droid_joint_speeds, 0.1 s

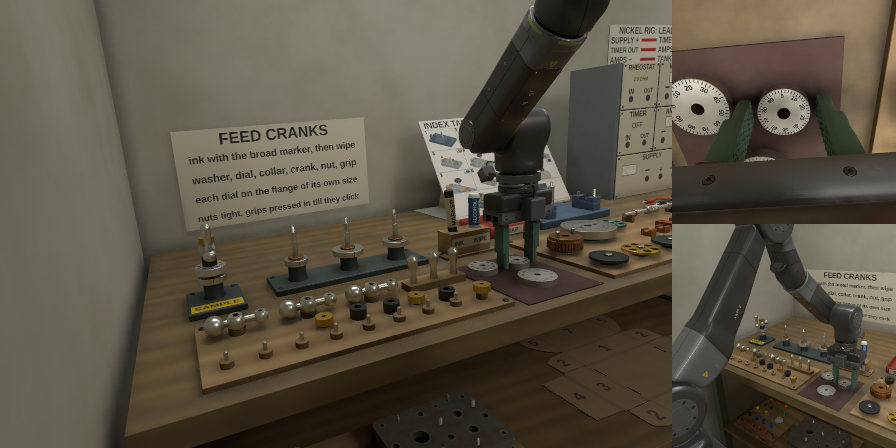R joints 5 47 83 0 49 -7, 578 -112 878, 0 0 -100, 3 -100 0, 52. Torso joints 466. Camera 19 415 1129, 92 -32 -22, -35 -93 -8

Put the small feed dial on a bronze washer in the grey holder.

[0.00, 0.00, 0.00, 0.00, 0.00, 0.00, 0.71, 0.000]
